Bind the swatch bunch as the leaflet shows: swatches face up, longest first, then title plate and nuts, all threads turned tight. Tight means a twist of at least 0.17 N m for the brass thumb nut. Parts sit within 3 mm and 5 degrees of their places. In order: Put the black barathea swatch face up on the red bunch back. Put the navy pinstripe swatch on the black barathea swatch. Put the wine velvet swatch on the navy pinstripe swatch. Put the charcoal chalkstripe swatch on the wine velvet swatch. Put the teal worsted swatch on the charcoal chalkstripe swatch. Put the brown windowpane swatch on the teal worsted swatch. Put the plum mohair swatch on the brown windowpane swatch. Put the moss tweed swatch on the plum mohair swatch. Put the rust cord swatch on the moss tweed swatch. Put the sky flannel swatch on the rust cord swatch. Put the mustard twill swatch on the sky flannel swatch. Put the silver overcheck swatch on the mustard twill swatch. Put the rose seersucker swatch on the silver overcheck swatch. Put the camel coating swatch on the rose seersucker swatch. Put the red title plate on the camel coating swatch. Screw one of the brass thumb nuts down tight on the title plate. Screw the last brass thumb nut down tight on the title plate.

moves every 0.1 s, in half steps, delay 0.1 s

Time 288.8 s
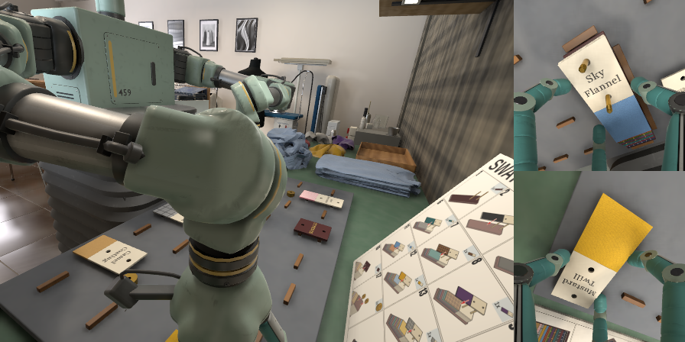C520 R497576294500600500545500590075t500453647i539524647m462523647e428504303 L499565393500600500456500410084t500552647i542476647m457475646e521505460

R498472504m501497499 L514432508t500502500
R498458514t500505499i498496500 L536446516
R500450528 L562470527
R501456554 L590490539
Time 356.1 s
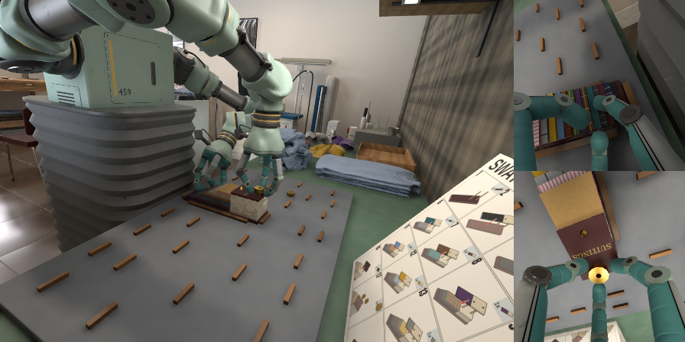C520 R510559384500600499597500524030t500477647i520511646m480511647e463472339 L469571405467566432407491536009t500500647i516490609m484491608e508531512

R498498498500516500500t500505500i496498500m504498500
R498498498500530500500t500503500i496498500m504498500
R498498498500566500500t500500499i496498500m504498500
R498498498500600500500i500501500m504498500
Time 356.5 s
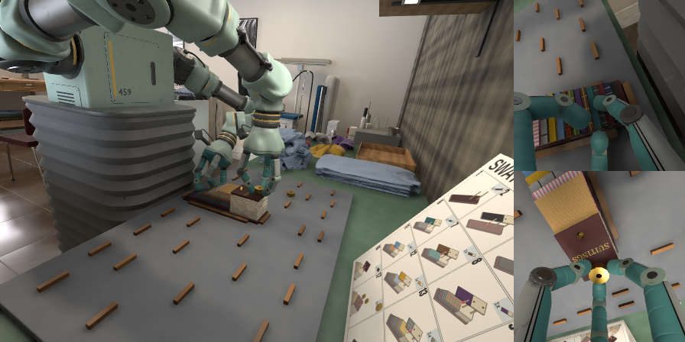C520 R509559384500600499600500505022t500480647i517509647m484509647e463472339 L469571405467566432407491536009t500500646i516490609m484491608e508531512

R498500498500624500500t500504499i497499499m502498499
R498500498500632500500t500508498i493497497m506495497
R498500500502634500500t500511496i488494494m509493494
R498498500500634498500t500511496i489493494m510492494e500522492 Lt500505503
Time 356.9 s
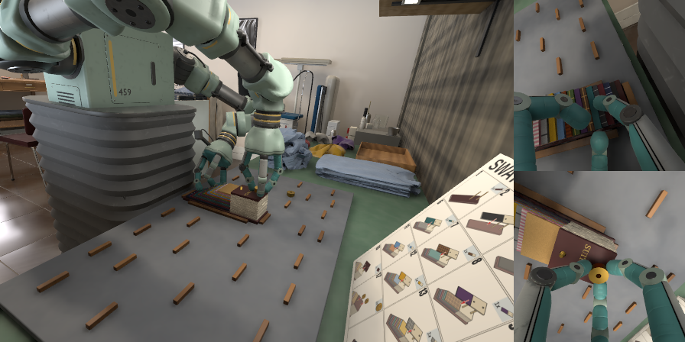C520 R509559384499600500573500432020t500481647i515509647m486510647e463474338 L469571405467566432407491536009t500500646i516490609m484491608e508531512

R498498500500632498500
R498498500500632500500t500510496m509492494
R500498500500634500500
R500498500500634500500
